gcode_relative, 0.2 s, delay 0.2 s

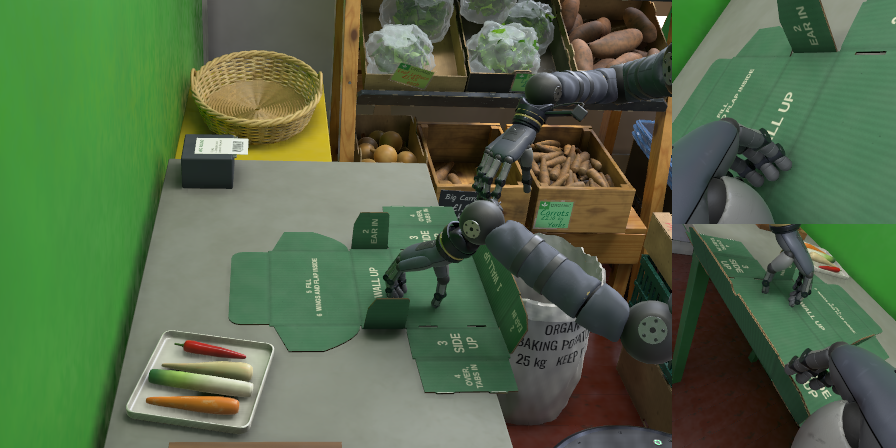R 388 -222 91, -2 20 -98, 79 61 11, 96, tips 15 -13 123, 21 105 124, 4 106 125, -12 106 122, -28 104 102. L 604 21 18, -1 1 -100, -81 58 2, 52, tips 15 -13 124, 21 -81 125, 4 -79 125, -12 -81 122, -28 -83 109. Base. Camera 895 1300 954, -9 -85 -52, -100 7 5

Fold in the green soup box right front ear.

T1 G91 G1 X-2.3 Y-2.6 Z-3.1 A-0.2 B0.5 C0.2 S95.4
T2 G91 G1 X0.0 Y0.0 Z0.0 A0.0 B0.0 C0.0 S49.6
